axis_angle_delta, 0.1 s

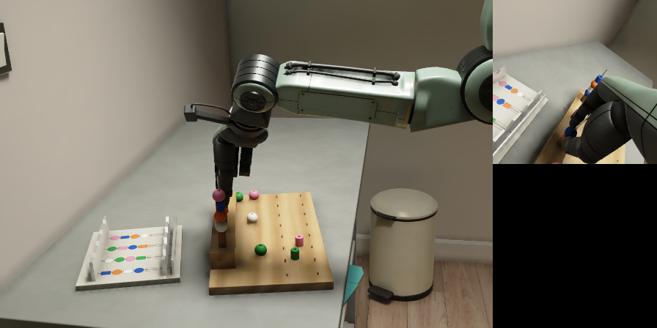R 523 -240 117, 17 2 -99, -1 -100 -2, 9, tips 20 36 149, 21 74 150, 9 54 76, -13 52 67. Camera 587 813 567, -10 -93 -35, -99 12 -5

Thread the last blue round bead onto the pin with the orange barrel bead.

position: 0.0 0.0 0.0; gripper: 1.1; thumb: 0.0 -0.2 0.0; index: -0.1 0.2 0.0; middle: 0.0 -0.1 0.0; ring: 0.0 0.0 0.0
